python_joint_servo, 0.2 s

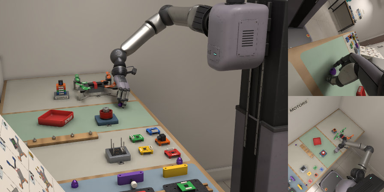R joints 107 84 40 102 -48 -48 -111, 379 -284 13, 21 2 -98, -10 100 0, 19, tips 12 17 105, 13 62 106, 6 37 61, -8 34 54. Torso joints 799. Base. Camera 725 1150 523, -28 -91 -31, -95 30 -1
arm.servo_j([1.871, 1.465, 0.707, 1.784, -0.838, -0.834, -1.930])
arm.gripper.move(0.019)
arm.move_thumb(0.012, 0.017, 0.105)
arm.move_index(0.013, 0.062, 0.106)
arm.move_middle(0.006, 0.037, 0.061)
arm.move_ring(-0.008, 0.034, 0.054)
torso.move(0.799)
base.move(0.000, 0.000, 0.000)

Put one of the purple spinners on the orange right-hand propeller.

arm.servo_j([1.769, 1.100, 0.696, 1.449, -0.617, -1.168, -1.745])
arm.move_index(0.012, 0.062, 0.106)
arm.move_middle(0.006, 0.037, 0.062)
arm.move_ring(-0.008, 0.034, 0.055)
